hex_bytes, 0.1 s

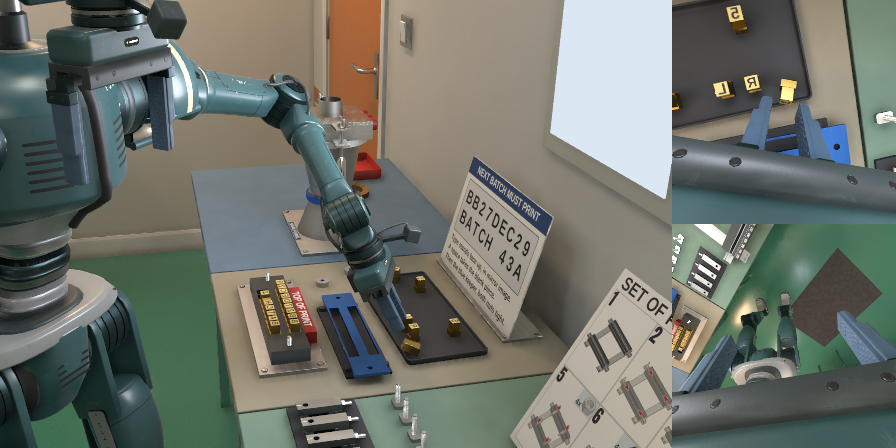R -202 229 736, 0 100 0, -46 0 -89, 110. L 110 680 1234, 42 90 -5, -17 2 -98, 27. Base. Camera 749, 0 38 93, 100 0 0

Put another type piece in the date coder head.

8008008008008008000007FC80C83880A83B7D2C12800800800
